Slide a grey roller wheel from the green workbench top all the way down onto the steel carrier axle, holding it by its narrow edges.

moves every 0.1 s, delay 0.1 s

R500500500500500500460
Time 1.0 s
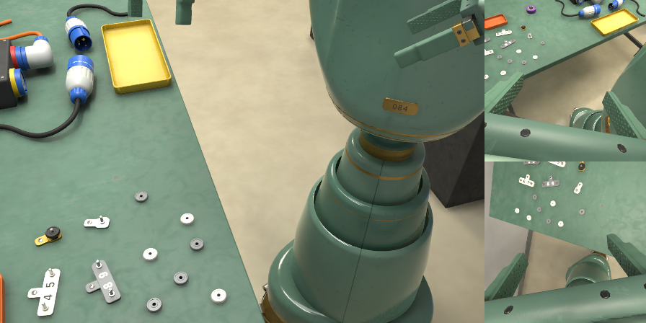C543 R470588416493591458432526568110e455544509 L553586399425562523538513592110e651588358

R496506496500499501460
R490515489499499504460
R484524482499498506475
R480531477499497508500
R478536475499496509500
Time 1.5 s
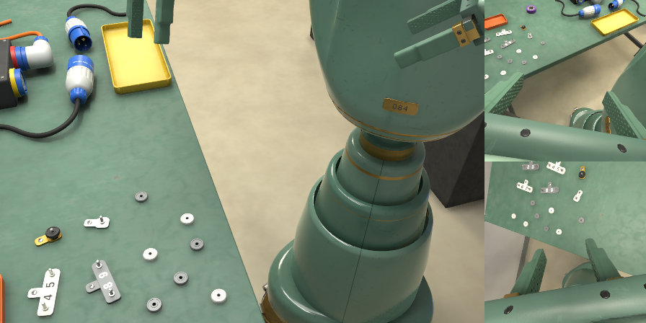C543 R466595410489590458429523566055e452547505 L553586399425562523538513592110e651588358

R478538476498497509500
R480541479498497509500
R483543482498497510500
R488546486498496510500
R492548491498496510500
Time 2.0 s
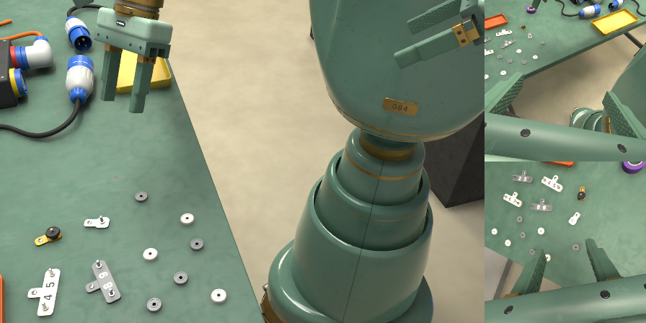C543 R455616399478586454422512561055e445557493 L553586399425562523538513592110e651588358

R496550495498497509500
R499550498498497509500
R501545500498497508500
R501537501498497507500
R501524501499498505500
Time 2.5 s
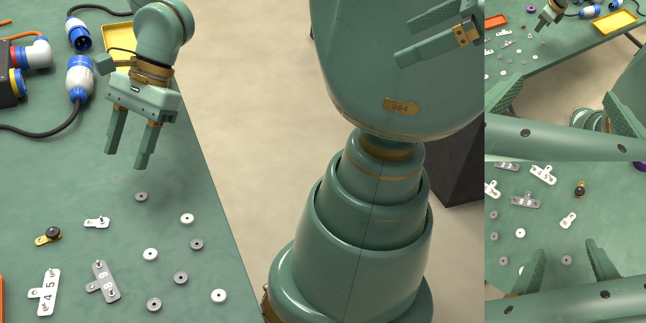C543 R454641397468581450417502556055e443569487 L553586399425562523538513592110e651588358

R501510501
hold
hold
R501501500500500500485
R503508498
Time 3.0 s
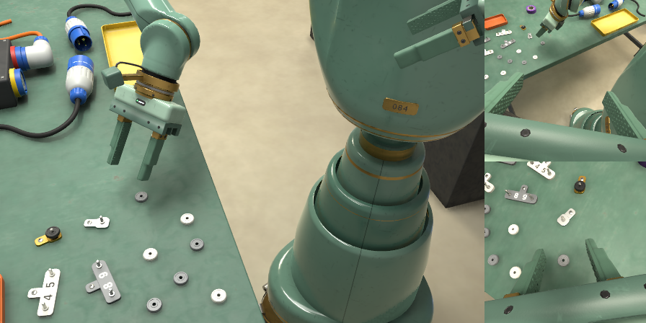C543 R454645397467579449417500555055e443573485 L553586399425562523538513591110e651588358

R506515497500499500500
R507521497500498500500
R507524497500498500500
R505523498500498500500
R502518499
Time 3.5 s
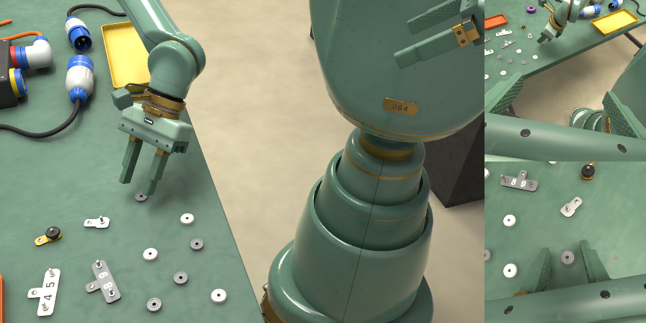C543 R457654396468580449416500553040e444580483 L553586399425562523538513592110e651588358

R500512500
R500507501
R501503501
hold
hold
R500500500500499500460
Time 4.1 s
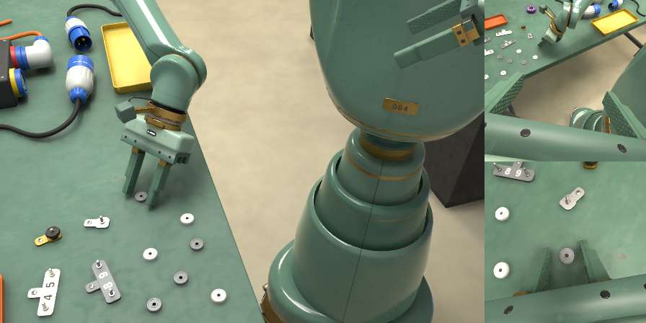C543 R457660396468579448415500553040e444583481 L553586399425562523538513591110e651588358

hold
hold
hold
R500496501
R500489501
